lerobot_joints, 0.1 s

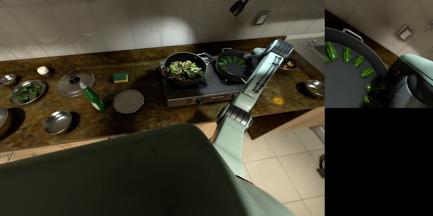R joints -37 57 62 9 -73 -20, 712 541 1005, 18 8 -98, 55 82 16, 16, tips 22 32 129, 23 81 130, 8 52 89, -13 48 79. Torso joints 560. Base. Head 76 58. Camera 47 67 1526, 13 51 -85, 97 -24 0
{"j1.pos": -37.4, "j2.pos": 56.6, "j3.pos": 62.0, "j4.pos": 9.2, "j5.pos": -72.6, "j6.pos": -19.6, "grip.pos": 14, "thumb_x.pos": 21.7, "thumb_y.pos": 31.7, "thumb_z.pos": 129.3, "index_x.pos": 22.9, "index_y.pos": 80.9, "index_z.pos": 130.2, "middle_x.pos": 8.3, "middle_y.pos": 52.2, "middle_z.pos": 88.9, "ring_x.pos": -13.4, "ring_y.pos": 48.5, "ring_z.pos": 79.0, "t1.pos": 560.2, "forward.pos": 0.0, "left.pos": 0.0, "turn_left.pos": 0.0, "pan.pos": 76.1, "tilt.pos": 58.0}

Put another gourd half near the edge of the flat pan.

{"j1.pos": -37.3, "j2.pos": 58.1, "j3.pos": 65.1, "j4.pos": 7.7, "j5.pos": -77.2, "j6.pos": -16.0, "grip.pos": 14, "thumb_x.pos": 21.7, "thumb_y.pos": 31.8, "thumb_z.pos": 129.3, "index_x.pos": 22.8, "index_y.pos": 80.9, "index_z.pos": 130.1, "middle_x.pos": 8.3, "middle_y.pos": 52.3, "middle_z.pos": 88.7, "ring_x.pos": -13.3, "ring_y.pos": 48.3, "ring_z.pos": 79.4, "t1.pos": 560.2, "forward.pos": -0.1, "left.pos": 0.0, "turn_left.pos": 0.0, "pan.pos": 76.1, "tilt.pos": 57.9}
